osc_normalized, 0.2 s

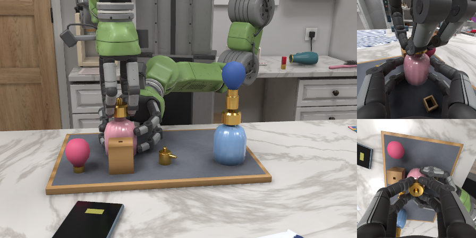R 558 3 103, 1 1 -100, -90 -43 -1, 6, tips 19 -11 145, 18 11 145, -18 11 145, -18 -11 146. L 550 4 45, 96 -10 -25, -10 -99 0, 49, tips 19 33 146, 18 -32 146, -18 -32 146, -18 33 146. Base. Camera 1190 195 297, -94 -13 -31, -14 99 1

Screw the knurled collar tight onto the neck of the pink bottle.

[-0.002, 0.000, -0.001, 0.001, 0.003, -0.618, 1.00, 0.000, 0.000, 0.000, 0.000, 0.000, 0.000, 0.000, 0.000, 0.000, 0.000, 0.000, 0.000, 0.000, 0.000, 0.000, 0.000, 0.000, 0.000, 0.45, 0.000, 0.000, 0.000, 0.000, 0.000, 0.000, 0.000, 0.000, 0.000, 0.000, 0.000, 0.000, 0.000, 0.000, 0.000]
